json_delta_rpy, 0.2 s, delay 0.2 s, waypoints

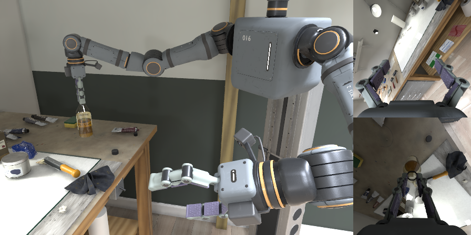R 576 -528 1150, -1 -1 -100, 7 100 -1, 23. L 632 304 1206, 58 -72 -38, -61 -8 -79, 106. Camera 812 612 1484, -49 -79 -36, -85 53 0

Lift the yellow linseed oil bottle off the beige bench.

{"right": {"position": {"x": 58.2, "y": 93.3, "z": 20.0}, "rotation": {"roll": 0.4, "pitch": -0.8, "yaw": -2.3}, "grip": 0.00}, "left": {"position": {"x": 20.2, "y": -118.7, "z": -30.0}, "rotation": {"roll": -14.4, "pitch": 8.2, "yaw": -3.5}}}
